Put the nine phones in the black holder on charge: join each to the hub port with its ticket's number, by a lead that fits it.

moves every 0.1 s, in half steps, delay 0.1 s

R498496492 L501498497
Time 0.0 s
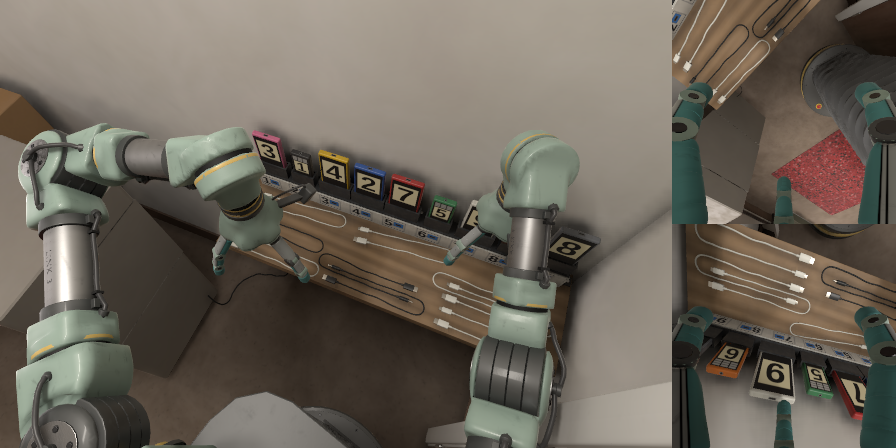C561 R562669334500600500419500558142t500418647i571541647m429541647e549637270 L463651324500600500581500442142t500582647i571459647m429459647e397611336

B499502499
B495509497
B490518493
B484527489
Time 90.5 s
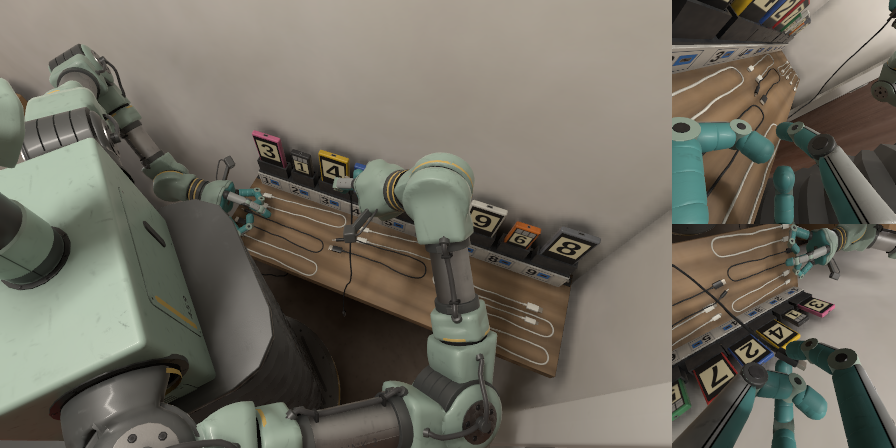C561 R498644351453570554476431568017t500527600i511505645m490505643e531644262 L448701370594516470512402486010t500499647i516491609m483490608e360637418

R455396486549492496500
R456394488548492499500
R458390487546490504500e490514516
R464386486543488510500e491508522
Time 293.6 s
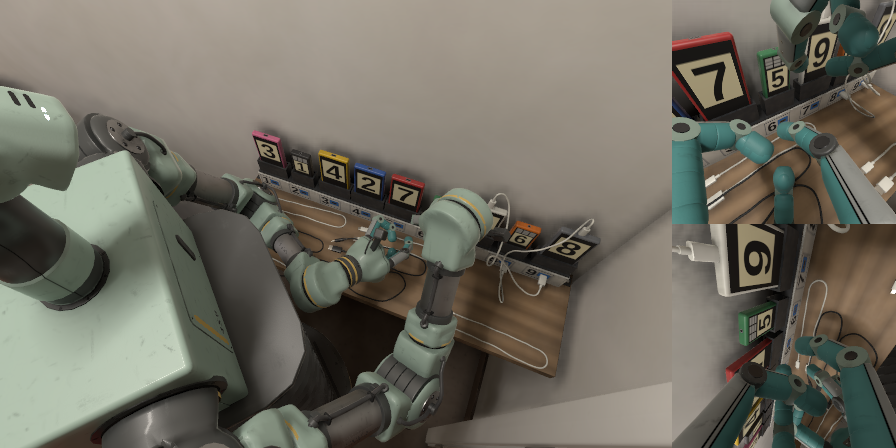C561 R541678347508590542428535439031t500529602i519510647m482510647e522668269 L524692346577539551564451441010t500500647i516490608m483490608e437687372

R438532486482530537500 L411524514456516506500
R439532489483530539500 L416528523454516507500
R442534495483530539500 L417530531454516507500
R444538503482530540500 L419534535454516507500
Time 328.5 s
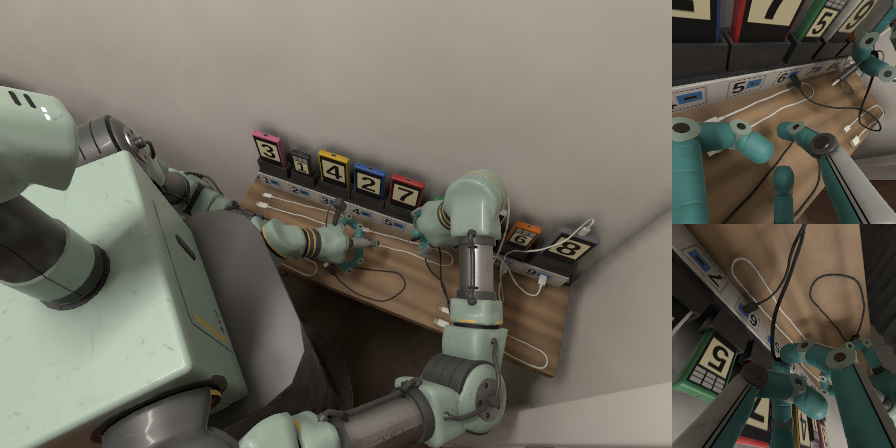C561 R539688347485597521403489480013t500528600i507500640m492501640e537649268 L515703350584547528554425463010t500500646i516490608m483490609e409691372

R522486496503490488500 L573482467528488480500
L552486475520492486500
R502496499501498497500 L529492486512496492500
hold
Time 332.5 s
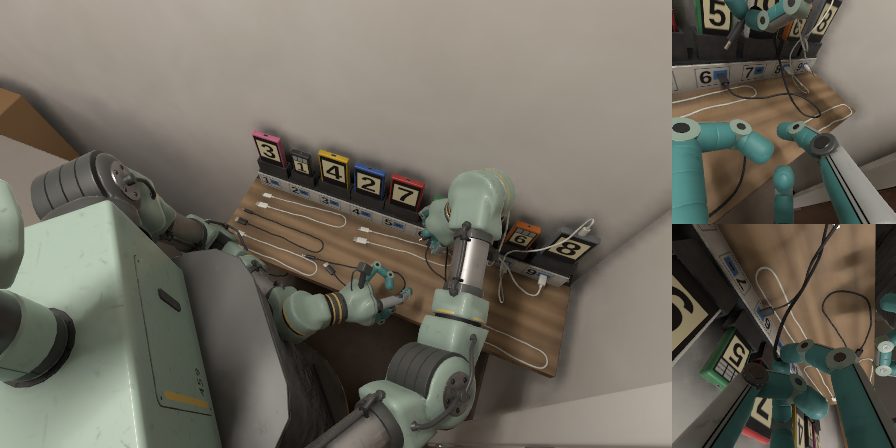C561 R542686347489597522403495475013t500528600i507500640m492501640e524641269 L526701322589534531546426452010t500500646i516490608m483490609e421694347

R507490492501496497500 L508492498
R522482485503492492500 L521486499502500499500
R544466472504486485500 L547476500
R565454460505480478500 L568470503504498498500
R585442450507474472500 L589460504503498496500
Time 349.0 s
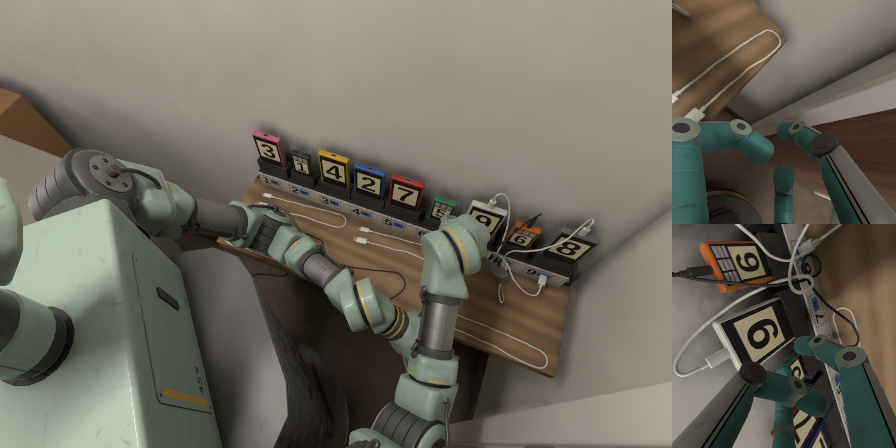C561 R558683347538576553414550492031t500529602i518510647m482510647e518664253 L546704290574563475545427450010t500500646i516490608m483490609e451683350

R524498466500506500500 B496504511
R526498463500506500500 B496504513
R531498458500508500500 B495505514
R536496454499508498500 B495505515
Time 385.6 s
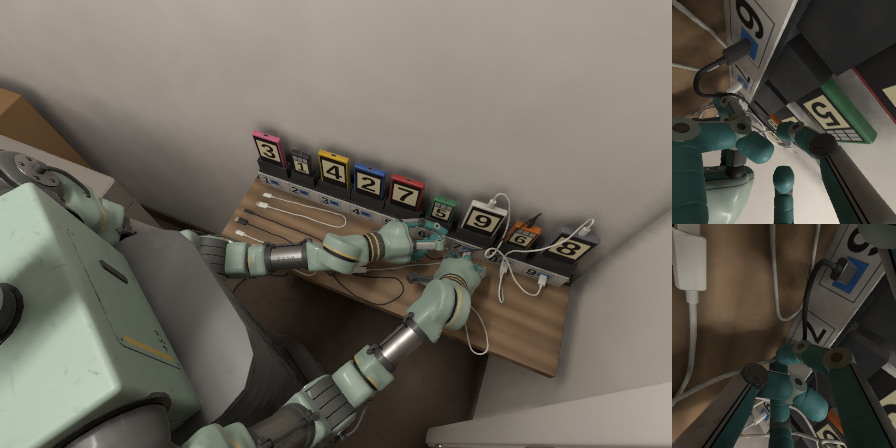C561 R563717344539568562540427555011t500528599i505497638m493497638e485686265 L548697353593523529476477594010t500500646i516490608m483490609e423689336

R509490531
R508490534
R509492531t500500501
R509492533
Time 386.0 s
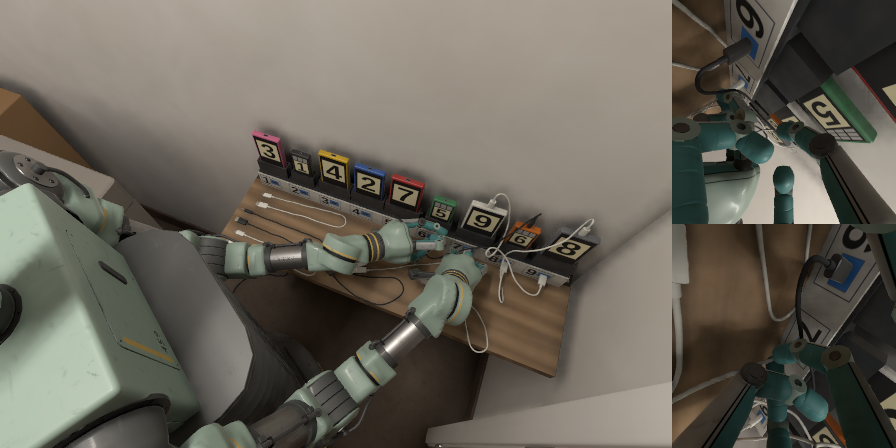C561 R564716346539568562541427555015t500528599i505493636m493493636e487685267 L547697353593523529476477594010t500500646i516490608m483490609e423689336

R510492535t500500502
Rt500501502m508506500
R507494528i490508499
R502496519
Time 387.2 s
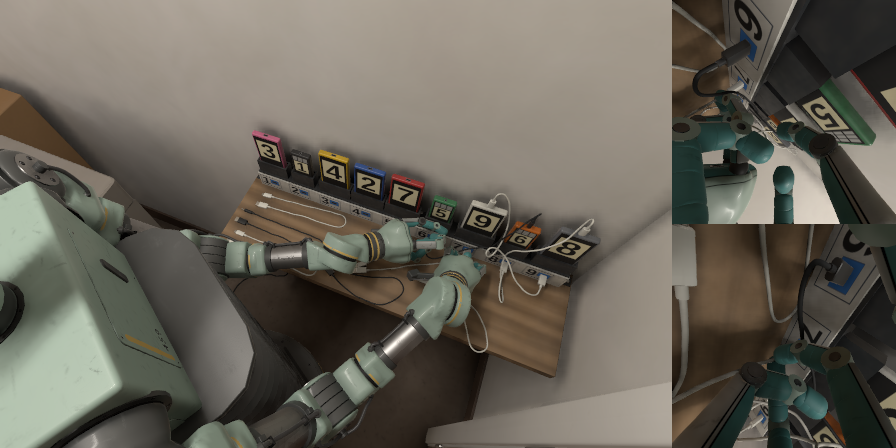C561 R563717346539568563540426554012t500528601i505495638m493495638e486686265 L548697354593523529476477594010t500500646i516490608m483490609e423689336

Ri487504495
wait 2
Rt500499497i507504502m494503500
Rt500499498i506503501
Rt500500499i506503500
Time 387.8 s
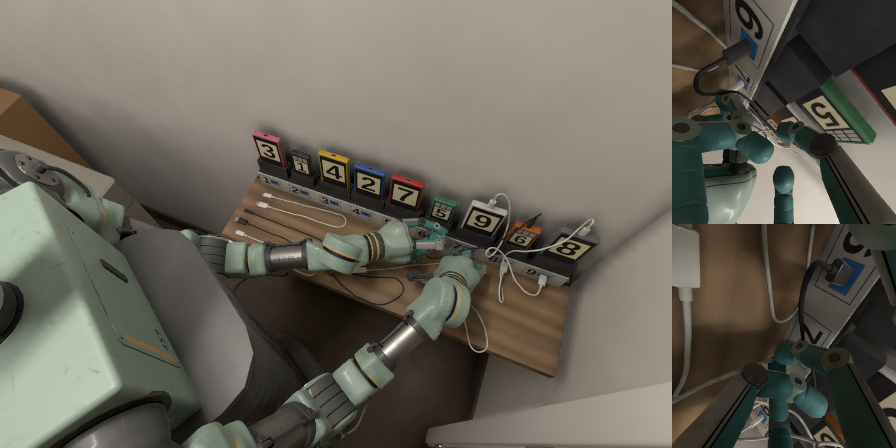C561 R563717346539567563540426554013t500528600i506497638m490497638e486686265 L548697353593523529476477594010t500500646i516490608m483490609e423689335

Ri507504502m493505502
Rt500500501i509506504m491506504
Rt500500501i511508506m491506503
Rt500500502i511509506m495505504
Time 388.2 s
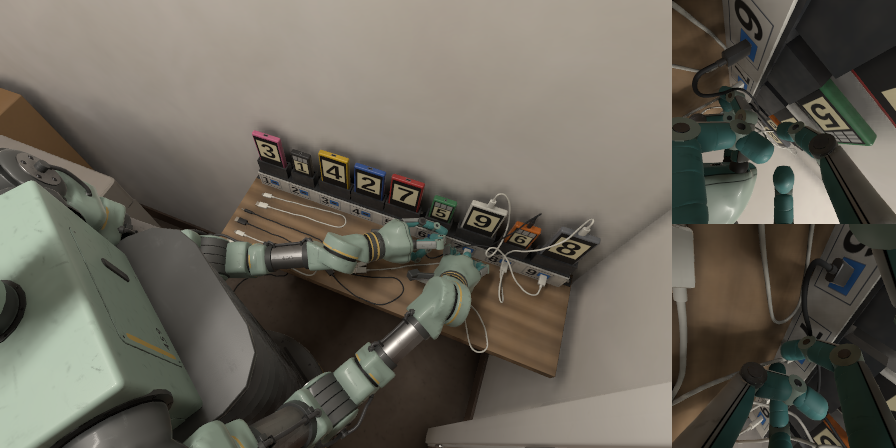C561 R563717346538567563540426554024t500528600i514502641m482503641e486686265 L548697353593523529476477594010t500500646i516490608m483490609e422689335

Rt500500501i505507504m501504503
Rt500500498i500504502m504503502
Rm503503502
Ri498501501m501503502
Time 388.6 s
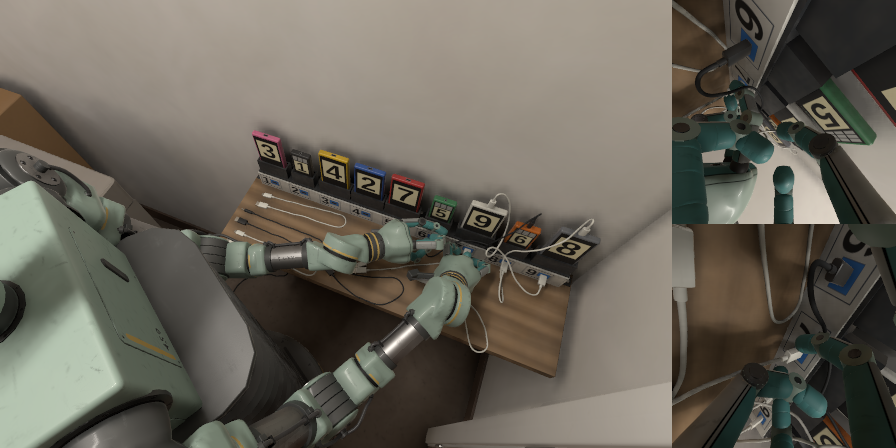C561 R563717346539567563540426554031t500528600i520510646m481508644e486686265 L548697353593523529476477594010t500500646i516490608m483490609e422689335

Ri498500501m500502502
hold
Rt500500501i499500500
R496496497 L496498497503500501500
R495494494t500500502 L494500496505504502500
R493490486 L489500492510508506500
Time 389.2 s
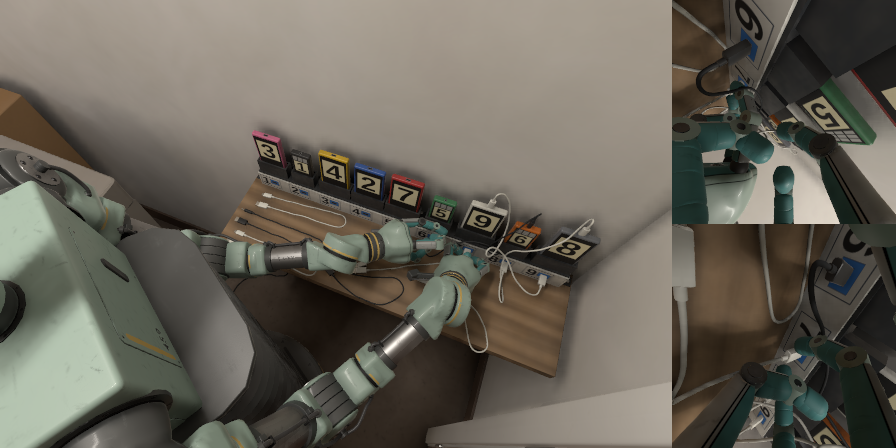C561 R563717346539567563540426554030t500528600i518510647m481510646e486686265 L548697353593523529476477594010t500500646i516490608m483490609e422689336

R489486477t500501502 L486502489517514512500
R483482466 L481502483524520517500
R478480455 L479504479529524519500
R474478450499494498500 L476506478533526522500
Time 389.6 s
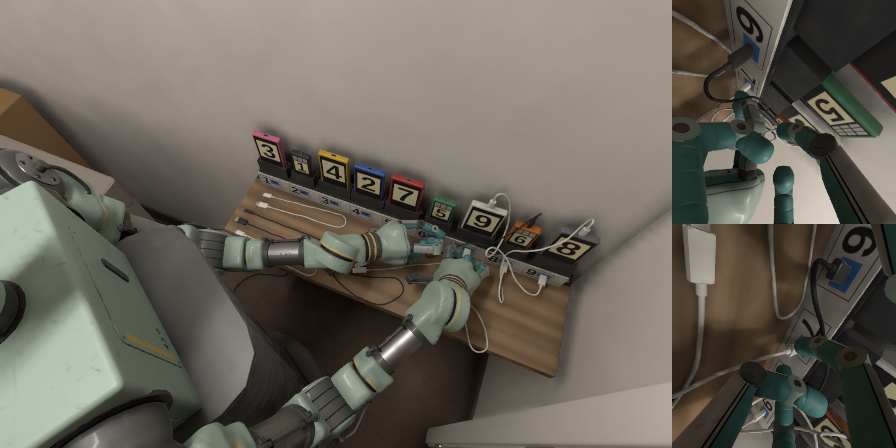C561 R562715342539567563540426554031t500529602i518510646m481510646e483688261 L546698351593526524485466593010t500500646i516490608m483490609e420689343

R473480453499488498500e491514462 L475508476533528522500
R475484461499476498500e507508459 L477506476534528524500
R475488472496466497500 L477508476534528524500
R475490481496458497500 L477506476534528524500
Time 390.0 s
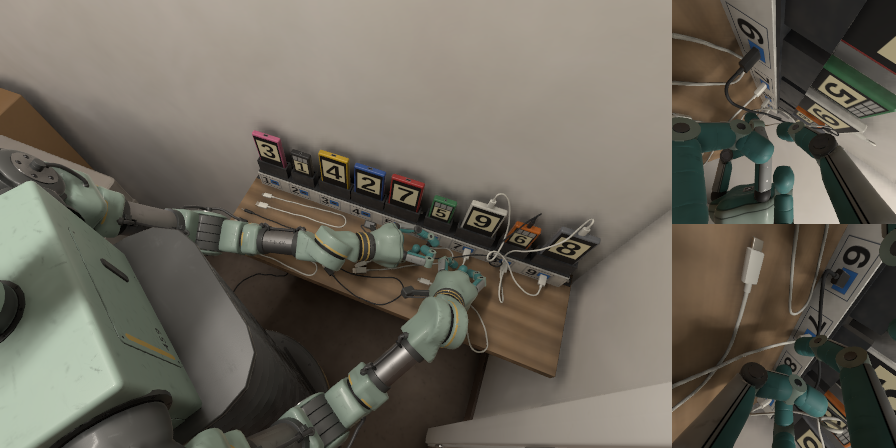C561 R558713335534567565535426558031t500529602i518510646m481510646e483690255 L542699347593534516504449586010t500500646i516490608m483490609e419686354

R476492487494454496500 L477506476534528524500
R477492489496450495500 L474508475534528524500
R477492489496450495500 L474506475533528522500
R477492489496450497500 L474508475533528522500
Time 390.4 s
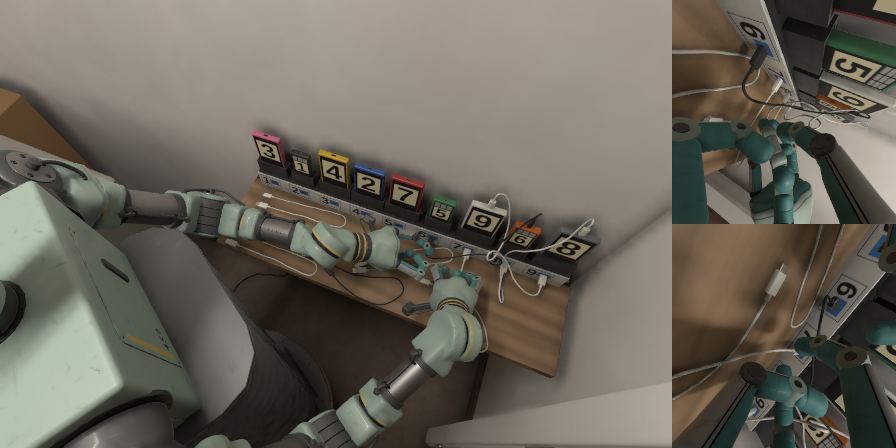C561 R554712333518569570518427567031t500529602i518510647m481510646e490688248 L539701343589544509524436573010t500500646i516490608m483490609e420681363

R477492489495450498500 L477506476533528522500
R478492491495450498500e548472493 L477506476534526524500
R478492491494450496500 L477506476534526524500
R476492492496450495500 L477506476534528524500
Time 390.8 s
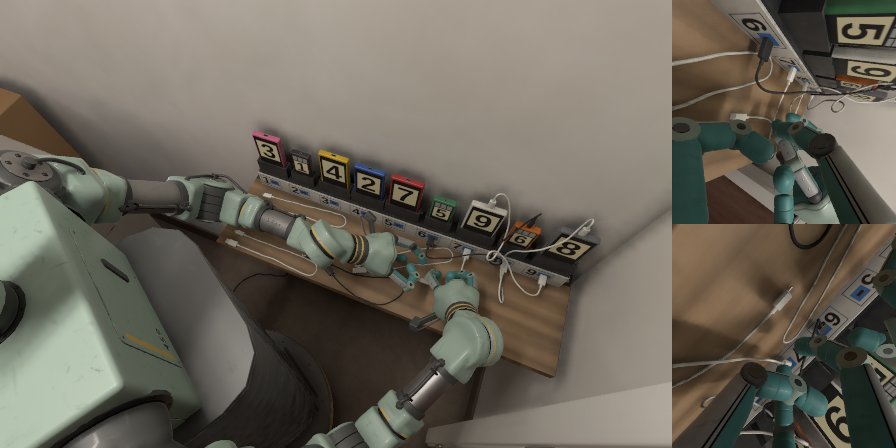C561 R550711331500571571497429571031t500529602i518510647m481510646e498684245 L535703339584554505542428555010t500500646i516490608m483490609e423676368

R476492492496450495500 L476506474534528524500e527474518
R476492492496450497500 L476506474533528522500
R476492492495450498500 L476506474533528522500
R476490492495450498500 L477506476533526522500
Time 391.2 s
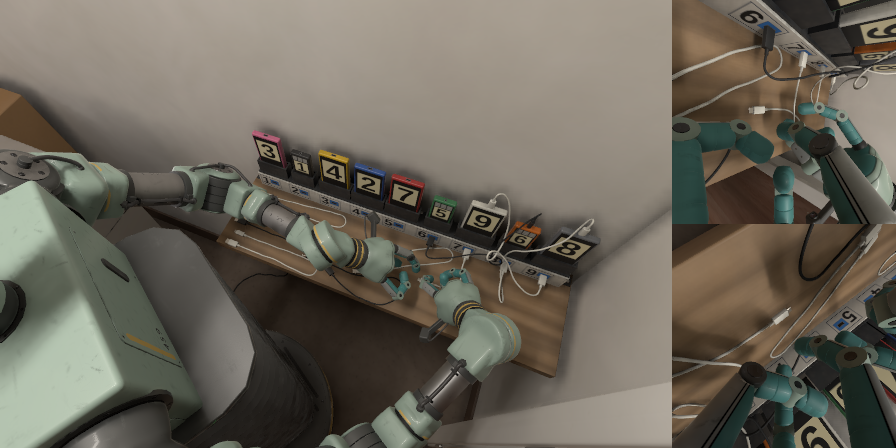C561 R546711330482573566476431569031t500529602i518510647m481510646e505680245 L531705335577563504559426533010t500500646i516490608m483490609e427673371

R476492492494450496500 L480504476530524521500
R476492492496452495500 L481504480527522518500
R476492492496452495500 L486502485520516515500
R477492493496452495500 L489500490513512509500
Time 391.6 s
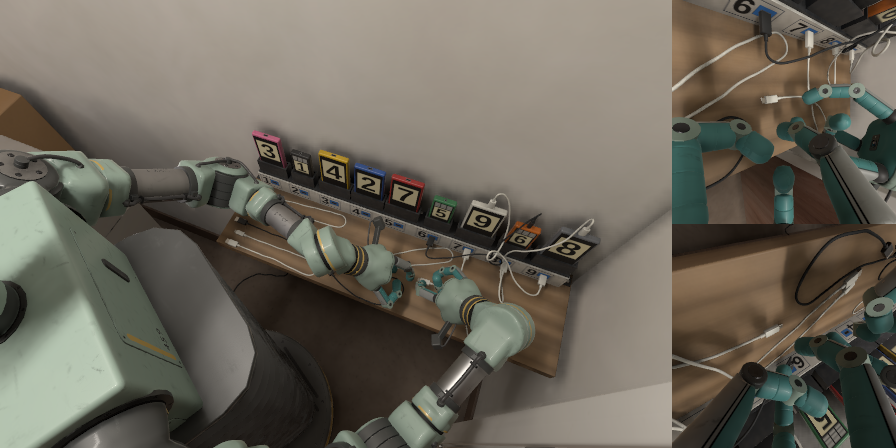C561 R542710328466575557457434561031t500529602i518510647m481510646e511675247 L528706331570571505570429512010t500500646i516490608m483490609e432669371

R477492493494454496500e525466539 L492500493507506505500
R480492494495460498500
R483494497497468499500
R488494499499480498500
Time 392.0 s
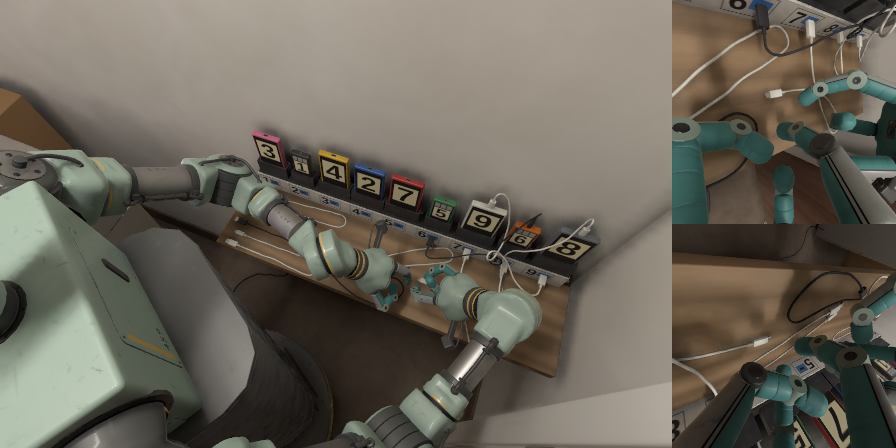C561 R538709327455577545442436550031t500529602i518510647m481510646e514670252 L527707330568573506573431506010t500500646i516490608m483490609e433668371

hold
hold
hold
R496496497 L497496499
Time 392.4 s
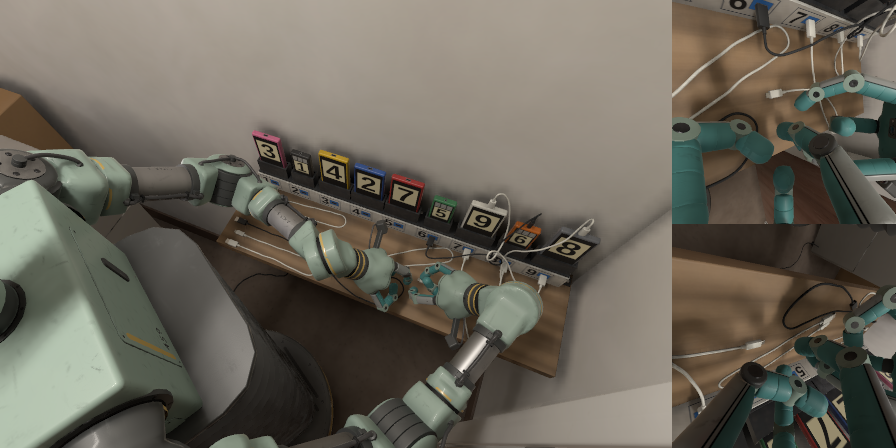C561 R537709327452577542438437546031t500529602i518510647m481510646e515670253 L527707330568573506573431506010t500500646i516490608m483490609e433668371

R495496494 L496496495 B502500502
R490498485500502500500 L493496486500502500500 B505499505
R489498477498504501500 L489498477500504500500 B508498509
R486500467498506501500 L487500469500506500500 B510498512
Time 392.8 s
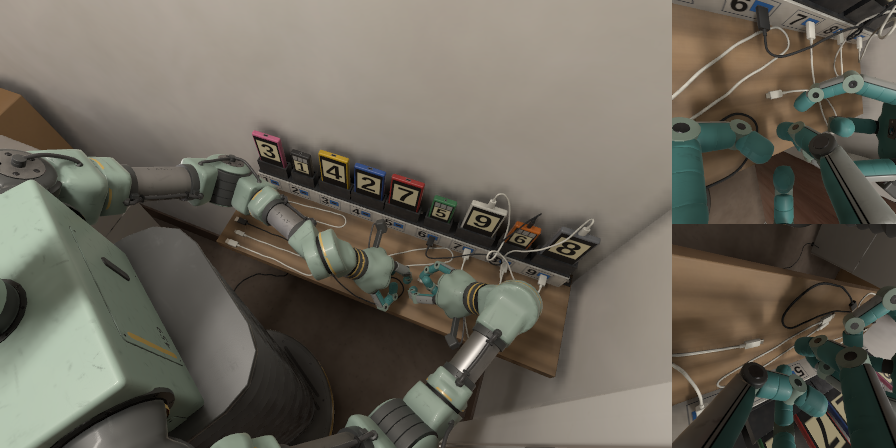C561 R537709327452577542438437546031t500529602i518510647m481510646e516671253 L527707330568573506572431507010t500500646i516490608m483490609e433668372

R484498457500506500500 L484498461500506500500 B512498514
R479496452500508500500 L481498456500508500500 B514497514
R478496450500508500500 L480496454500508500500 B514497515
R479496452500508500500 L481498456500508500500 B513498514
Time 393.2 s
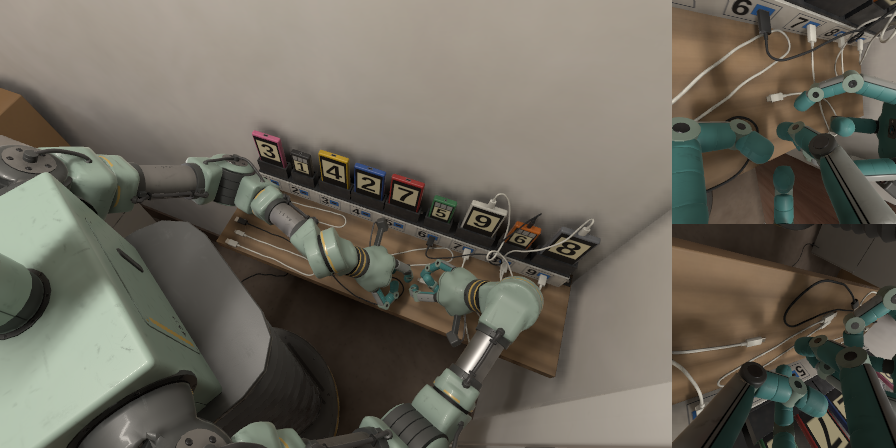C561 R538709328452578541438437546031t500529602i518510647m481510646e521674250 L528707331568573507573432507010t500500646i516490608m483490609e434670373

R481496456500506500500 L483496460 B511498512
R483496464500504500500 L484496468499506498500 B508498509
R488496475 L489496477 B505499506
R490496485500502500500
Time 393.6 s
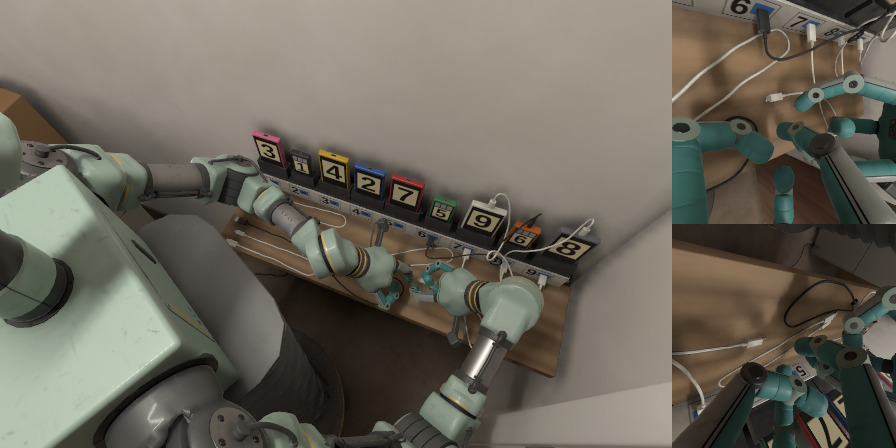C561 R538709327452578541438437546031t500529602i518510647m481510646e523675247 L528707331568573506572431507010t500500646i516490608m483490609e435671373

hold
L495498498
hold
hold
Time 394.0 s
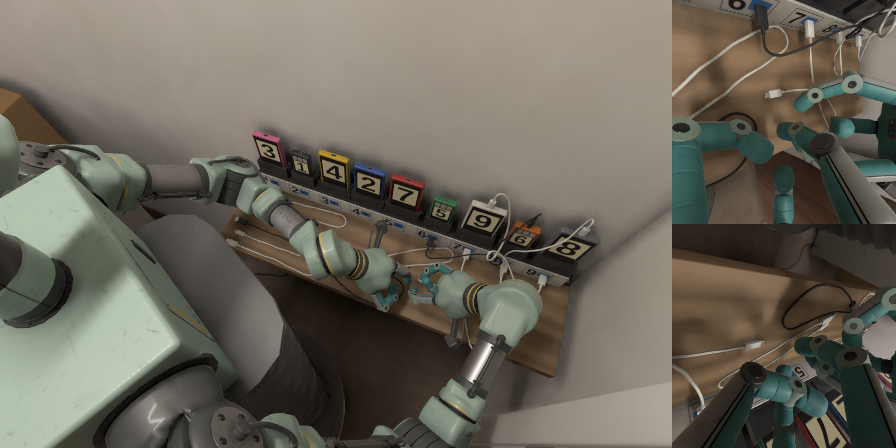C561 R537709326453578541438437547031t500529602i518510647m481510646e523676247 L527707330569573506572431506010t500500646i516490608m483490609e435672373

hold
R498498501
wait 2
R500498500500496500500
R506500499499492498500
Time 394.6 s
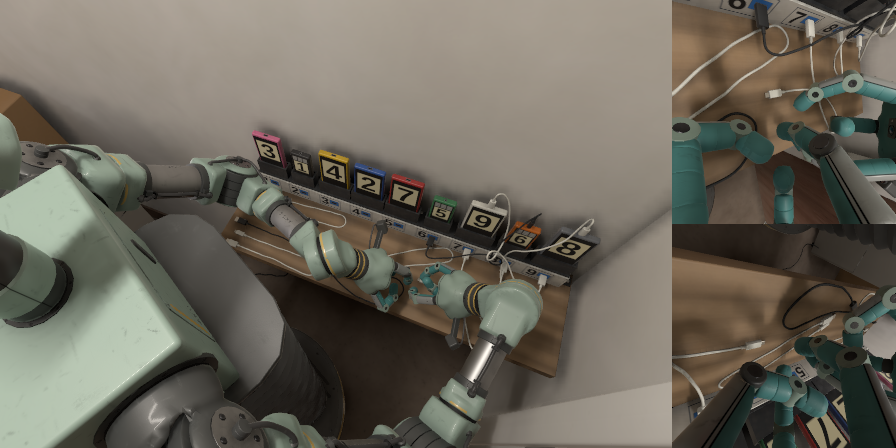C561 R537709327452578541438437547031t500529602i518510647m481510646e523676247 L528707330569573506572431506010t500500646i516490608m483490609e435672373

R515502499499482498500
R524506499496474497500
R533510500496466497500
R540510501496462497500 L500500500
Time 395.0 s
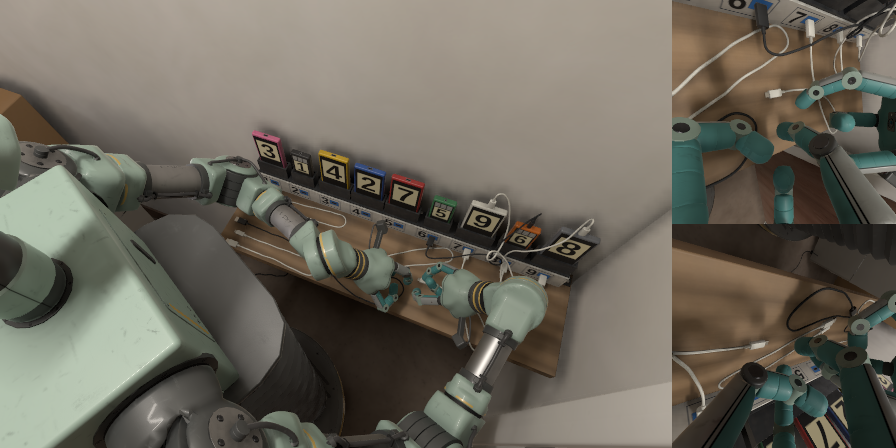C561 R540710326449578536433438541031t500529602i518510647m481510646e527672252 L528707330569573506572431506010t500500646i516490608m483490609e435672373

R544512499496460495500 L511508495
R544512499496458495500 L523520489
R539510499496460495500 L532528483
R535508499496464495500 L533530482501500502500
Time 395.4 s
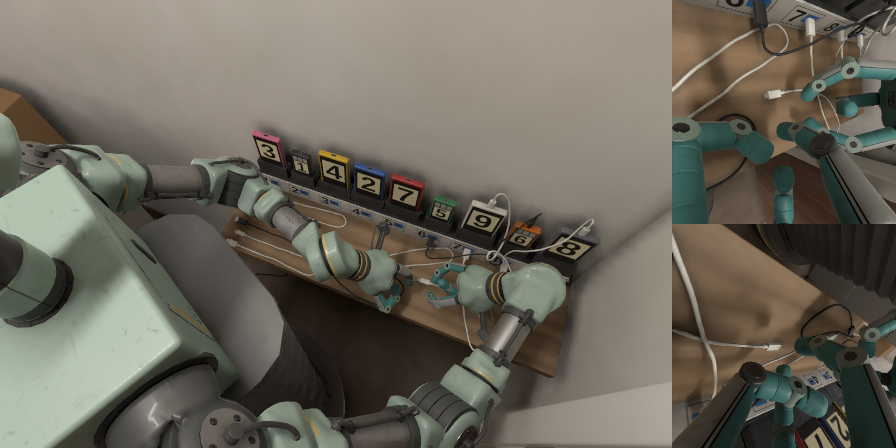C561 R547713326444580522425440526031t500529602i518510647m481510646e532664263 L530709329568573506572431506010t500500646i516490608m483490609e437672371

R524506499496472497500 L524522486
R517502498496480497500
hold
hold
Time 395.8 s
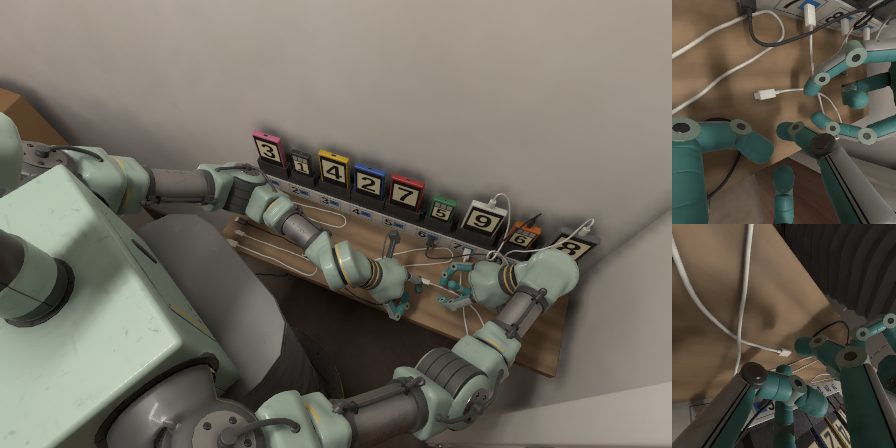C561 R552715326442581512421441515031t500529602i518510647m481510646e534659272 L534713327568573506573432506010t500500646i516490608m483490609e440672368

hold
hold
hold
hold
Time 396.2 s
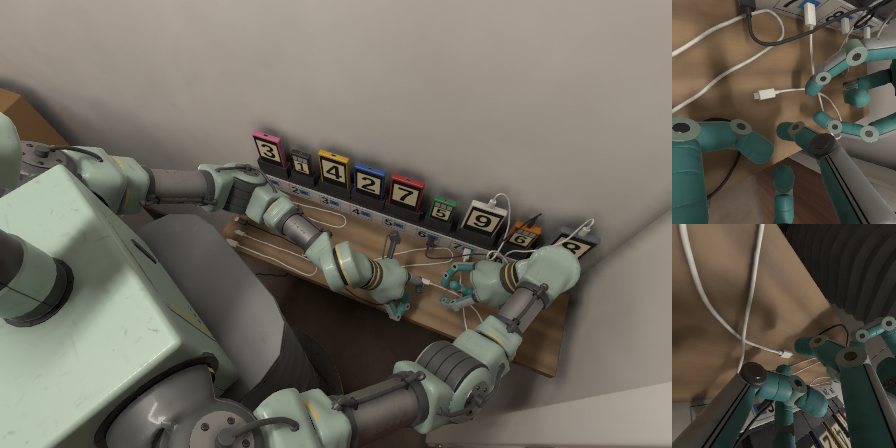C561 R553715326442581511420441514031t500529602i518510647m481510646e534658272 L534713327568573506573432506010t500500646i516490608m483490609e440672368

hold
R493494499
hold
hold
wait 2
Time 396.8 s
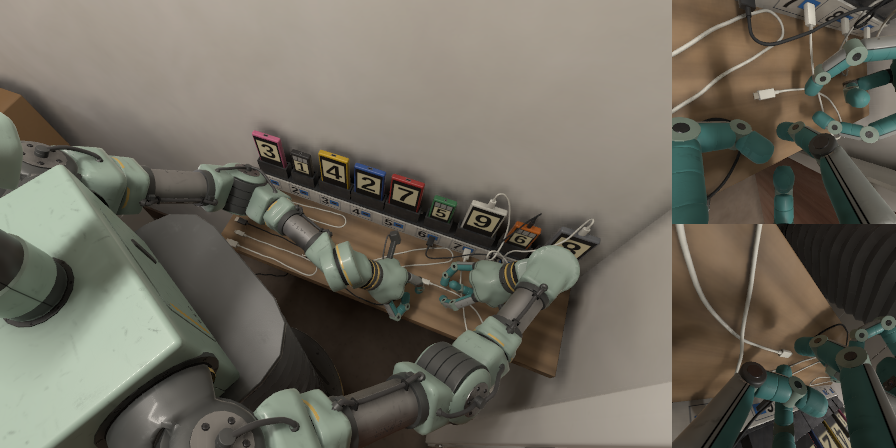C561 R552714326442581511420441514031t500529602i518510647m481510646e534659272 L534713327568573506573432506010t500500646i516490608m483490609e440672368

R494496505500504500500 L490496520
R488496512500510500500 L482496537499498498500
R481496525500520500500 L477496553
R474496533500528500500 L475498554
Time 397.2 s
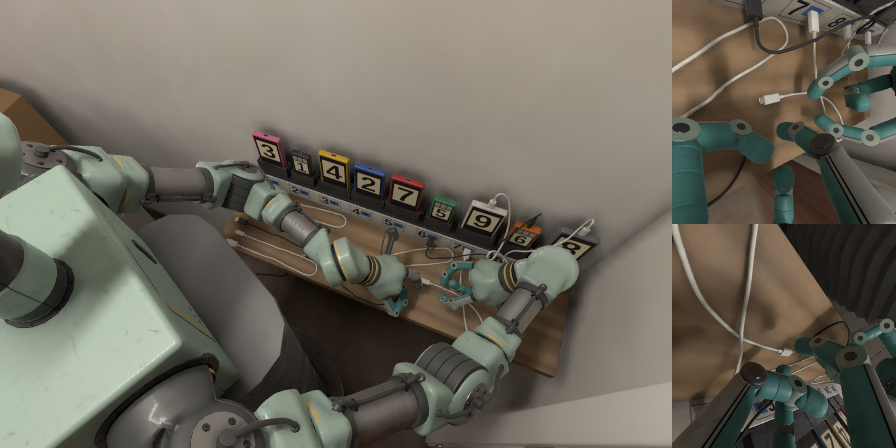C561 R551714327443581513421441518031t500529602i518510647m481510646e533660271 L532713331568573506573432507010t500500646i516490608m483490609e437671371

R475496532500528500500 L482498540500498500500
R478496524500522500500
R487496515500514500500
hold
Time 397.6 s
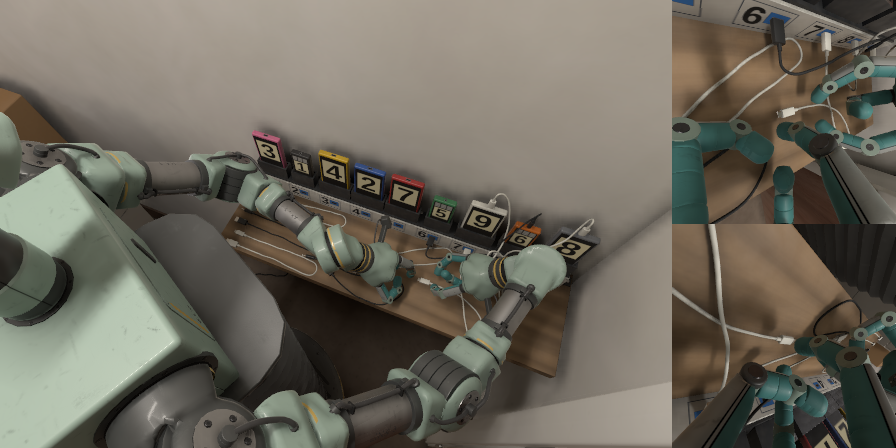C561 R548714332445581520424441528031t500529602i518510647m481510646e531663269 L530713336568573507573432507010t500500646i516490608m483490609e435670375

R495496503
hold
hold
hold
R496502500 L502500499
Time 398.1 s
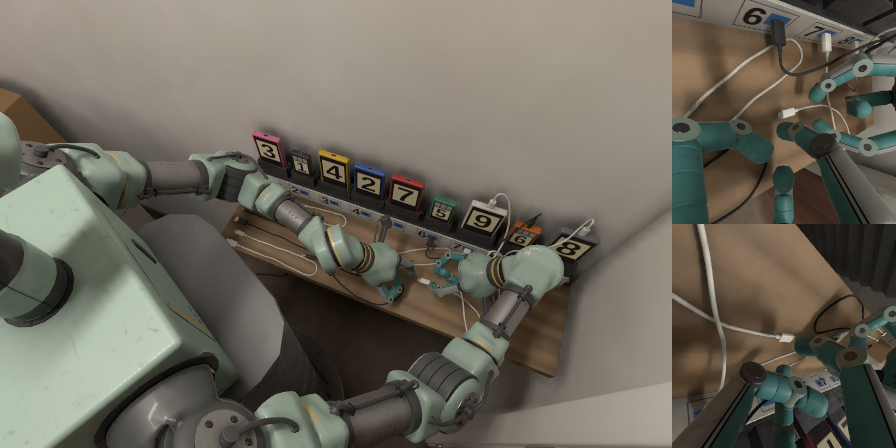C561 R548714333445581521425441529031t500529602i518510647m481510646e531663269 L530713336568573507573432507010t500500646i516490608m483490609e435670375

R494508501 L506506499
R490518503 L516516501
R490524503 L522524500
R492524502 L523526502
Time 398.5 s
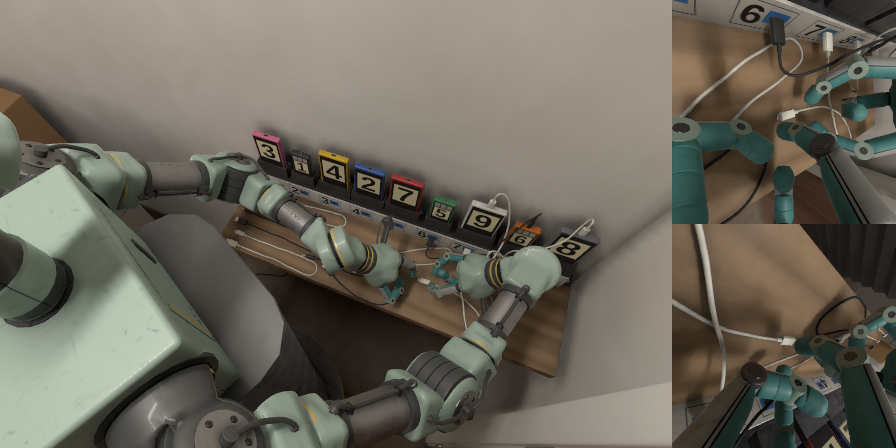C561 R547717333445581521425441529031t500529602i518510647m481510646e530664270 L533715336568573507573432507010t500500646i516490608m483490609e436670374

R494520501 L516526501
R496514500 L507520501
R496508500 L500516500
R496504500 L495512503
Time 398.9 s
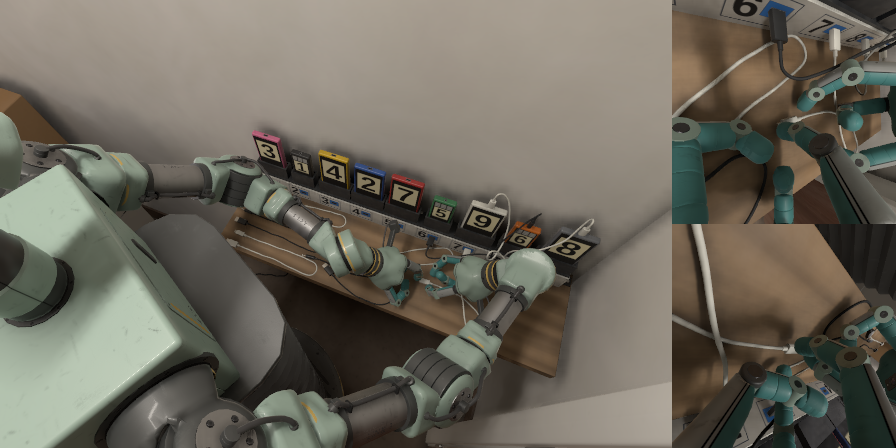C561 R547721333445581521425441529031t500529602i518510647m481510646e529665271 L535719337568573507573432507010t500500646i516490608m483490609e437671372

L493508503
L493506503
hold
L496502500
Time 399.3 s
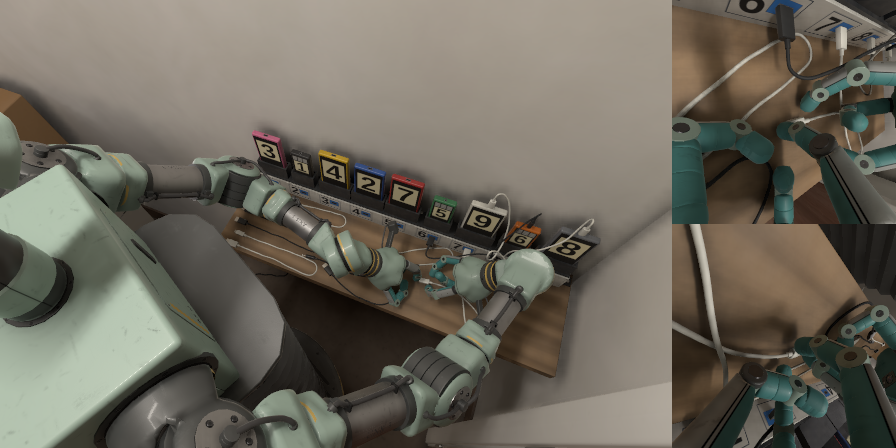C561 R547721333445581521425441529031t500529602i518510647m481510646e529665271 L535721337568573507573432507010t500500647i516490608m483490609e436671372

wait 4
Lt500499500
Ri493496499m507497500
Ri488493494m512493494
Ri488493494m512493494
